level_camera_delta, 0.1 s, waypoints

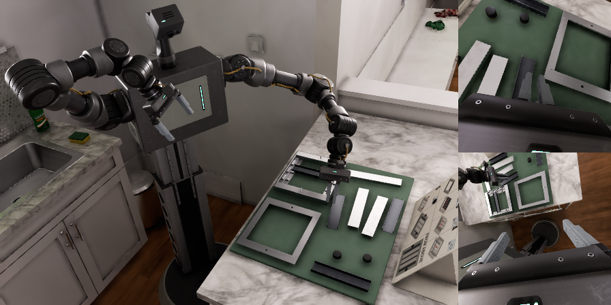R -221 672 1086, 44 90 0, -45 22 -86, 110. L 281 1100 1144, -24 74 -62, -93 0 36, 12. Base. Camera 1184, -6 59 80, 100 10 0

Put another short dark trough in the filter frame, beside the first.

R500501500 L492540474500499500500 B500500500
